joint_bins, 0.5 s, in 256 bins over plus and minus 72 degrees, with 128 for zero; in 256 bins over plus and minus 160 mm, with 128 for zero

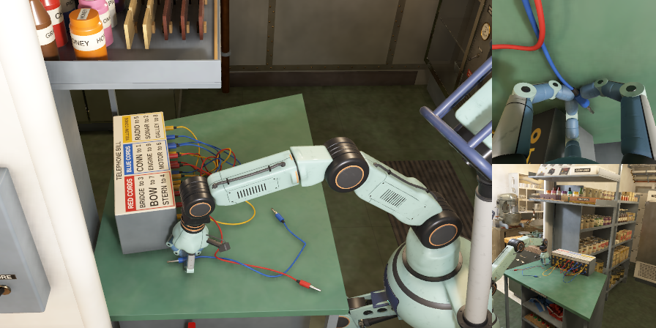R joints -11 32 58 -10 70 -24, 636 86 -1, 15 -9 -98, 79 61 6, 6, tips 0 -8 130, 14 10 130, -9 1 129. Torso joints 82. Base. Camera 534 1001 1112, -4 -76 -65, -100 4 2

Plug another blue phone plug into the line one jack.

127 126 128 128 131 131 0 128 128 128 128 128 128 128 128 128 128 128 128 128
